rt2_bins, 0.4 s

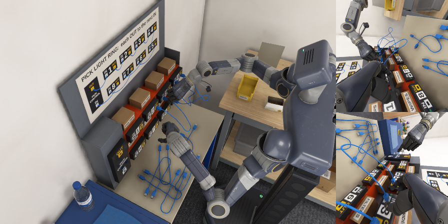R 620 -26 284, 71 2 -70, -6 100 -4, 22, tips 16 21 124, 15 72 125, 6 44 74, -10 40 66, -22 40 59. L 541 202 267, 71 0 -71, 0 100 0, 22, tips 15 -21 124, 15 -72 126, 7 -43 74, -10 -40 66, -21 -39 59. Base. Camera 193 839 1280, 30 -58 -76, -89 -46 1

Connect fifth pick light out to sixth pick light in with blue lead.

0 104 127 135 160 103 130 196 128 128 128 128 128 128 128 128 128 128 128 128 128 128 128 128 128 128 128 128 128 197 128 128 128 128 128 128 128 128 128 128 128 128 128 128 128 128 128 128
